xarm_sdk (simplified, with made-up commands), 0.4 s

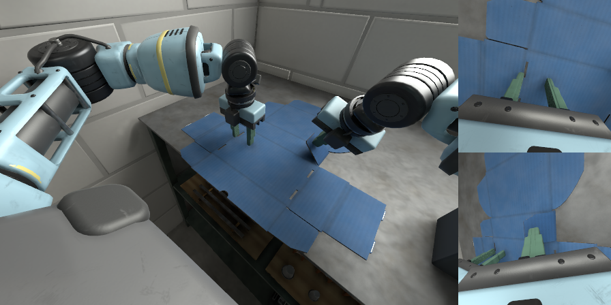R 613 75 54, 38 37 -85, 4 -92 -38, 0. L 554 261 16, 15 -1 -99, -11 -99 0, 44. Base. Head 37 44. Camera 210 49 342, 57 43 -70, 61 -80 0
right.set_servo_cartesian([613.3, 75.2, 54.4, -155.7, -21.5, -6.8])
right.set_gripper_position(0)
left.set_servo_cartesian([554.1, 260.6, 16.0, -179.8, -8.6, -6.2])
left.set_gripper_position(341)
base.move(0.0, 0.0, 0.0)
head.move(37.3, 44.3)

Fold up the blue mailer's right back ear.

right.set_servo_cartesian([616.6, 95.5, 26.1, -154.7, -21.6, -6.9])
right.set_gripper_position(1)
left.set_servo_cartesian([554.1, 260.6, -0.9, -179.7, -7.9, -6.3])
base.move(-0.1, 0.0, 0.0)
